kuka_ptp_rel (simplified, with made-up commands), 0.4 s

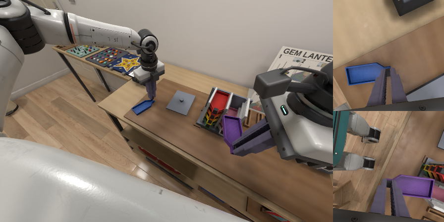R joints 121 45 -97 131 -63 82 -9, 301 -125 979, 1 9 -100, 100 5 1, 11. L joints 109 35 -119 87 -77 74 106, 529 228 860, 4 6 -100, 86 -51 0, 11. Torso joints 299. Base. Camera 142 23 1262, 60 19 -78, 31 -95 0

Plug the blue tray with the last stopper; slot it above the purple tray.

R: PTP_REL {A1 -2.18, A2 -2.25, A3 -3.96, A4 0.01, A5 -5.39, A6 -3.99, A7 8.76}
R: GRIP(0.0)
L: PTP_REL {A1 -0.02, A2 0.06, A3 -0.04, A4 0.19, A5 -0.12, A6 -0.11, A7 0.15}
L: GRIP(0.0)
SET_torso({t1 1.1})
